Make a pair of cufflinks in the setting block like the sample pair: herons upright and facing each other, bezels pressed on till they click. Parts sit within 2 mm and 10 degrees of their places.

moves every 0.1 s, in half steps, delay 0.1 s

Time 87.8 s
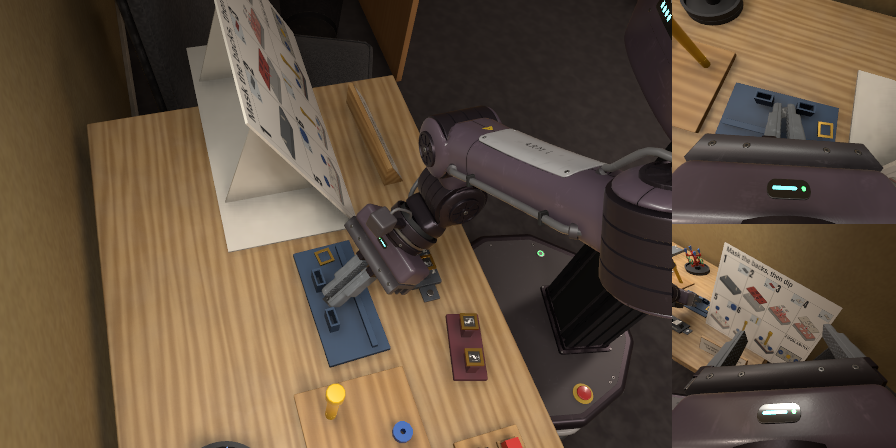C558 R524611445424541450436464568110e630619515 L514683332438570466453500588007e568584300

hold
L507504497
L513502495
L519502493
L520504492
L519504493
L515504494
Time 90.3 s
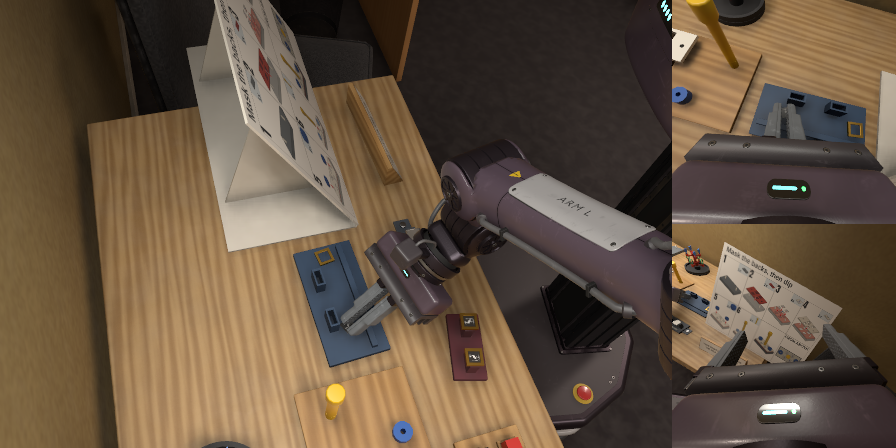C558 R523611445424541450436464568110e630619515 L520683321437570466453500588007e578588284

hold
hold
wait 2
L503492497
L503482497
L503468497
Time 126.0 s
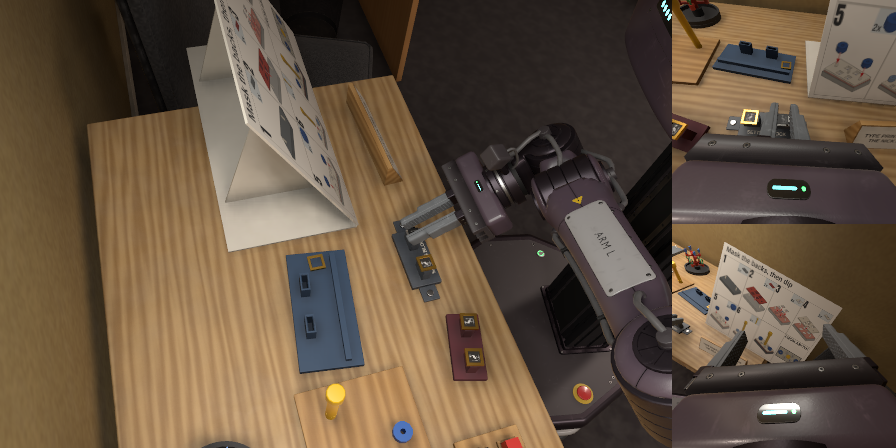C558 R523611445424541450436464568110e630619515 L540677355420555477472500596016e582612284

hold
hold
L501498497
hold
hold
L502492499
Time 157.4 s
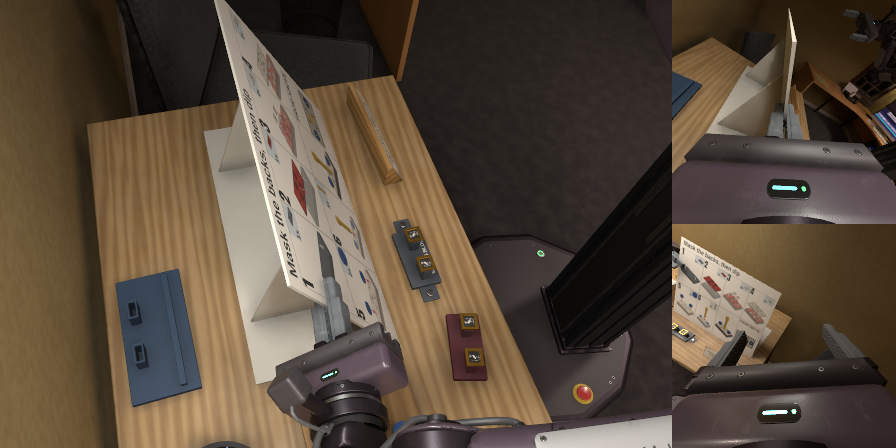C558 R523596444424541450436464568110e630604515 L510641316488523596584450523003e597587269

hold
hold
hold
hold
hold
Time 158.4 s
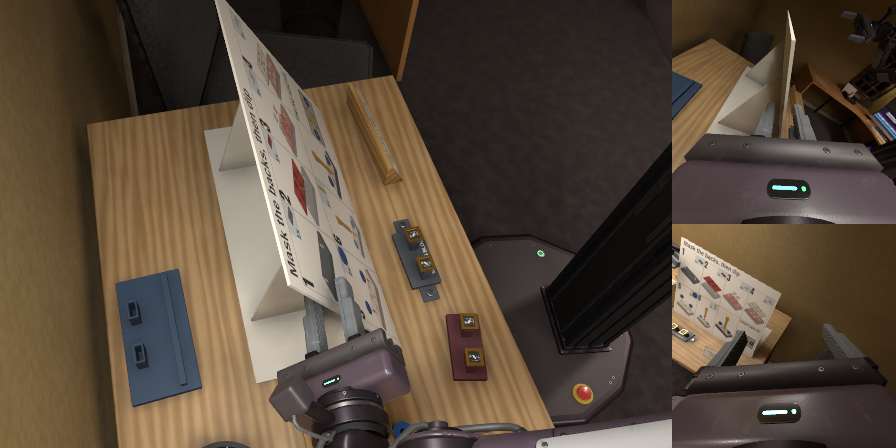C558 R523596444424541450436464568110e630604515 L511640314488522597584450522026e597588269

L521498451
L529500454
L535504469493498503540
L539506489482490509540
L550508512474484517540
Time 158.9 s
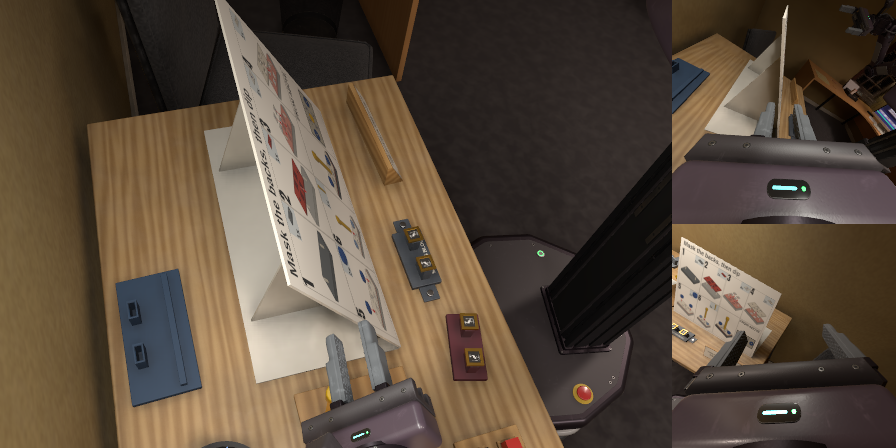C558 R523596444424541450436464568110e630604515 L518642304483528595584454528030e605583264

L570512530465482520540
L578514540461484520540
L576514541462484519540
L569514537466486518527
L559512530469490514500
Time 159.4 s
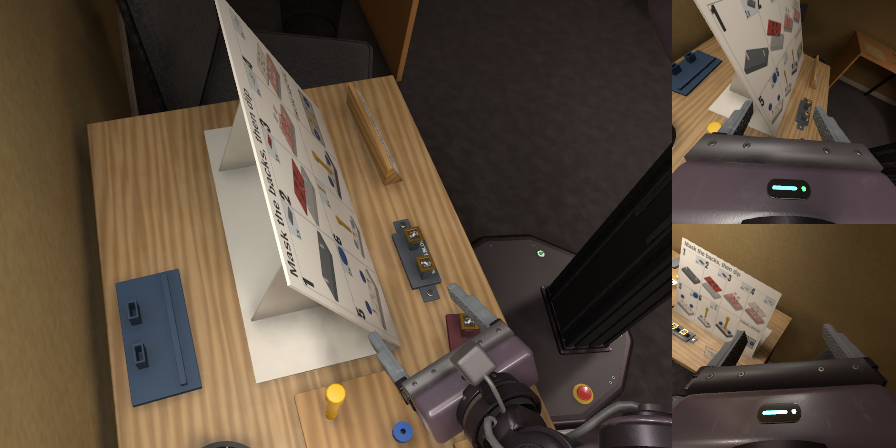C558 R524595444424541450436464568110e630604515 L535645312464550579584481551094e632579258

L548508524474492510500
L538506519480494508500
L529504514487496505500e529492503
L519502510492496501500
L510502505494498502500
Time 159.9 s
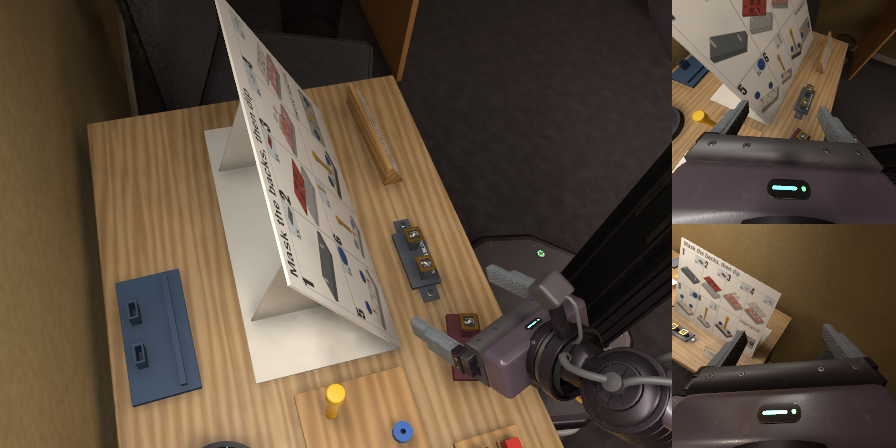C558 R523595444424541450436464568110e630603515 L546647317454561565581499558100e649579259

hold
hold
L503498501
hold
hold
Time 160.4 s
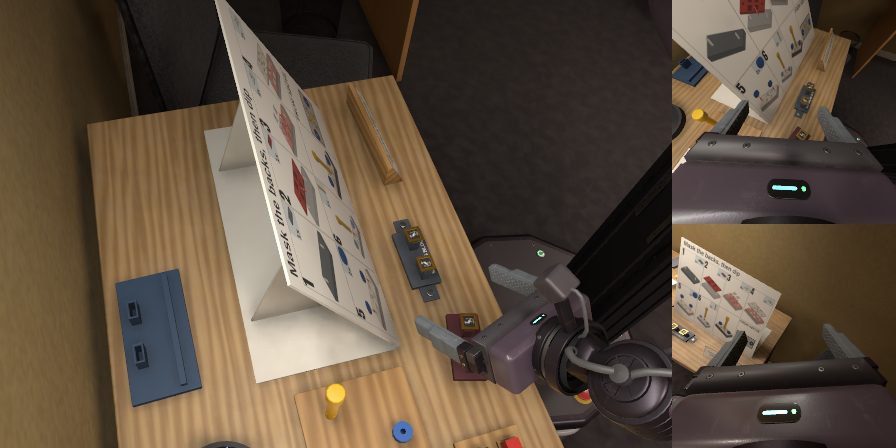C558 R523596444424541450436464568110e630603515 L547648317453561564581501559100e650578260

hold
hold
hold
hold
hold
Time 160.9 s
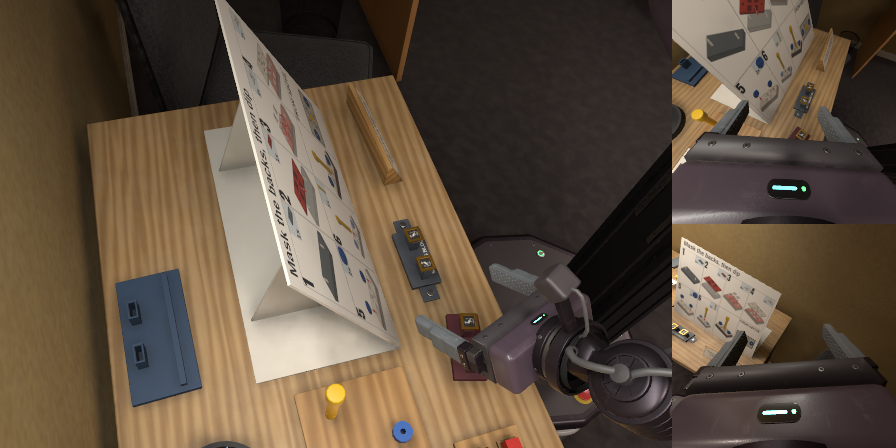C558 R523596444424541450436464568110e630603515 L547648317453561564581500559100e650578260

done
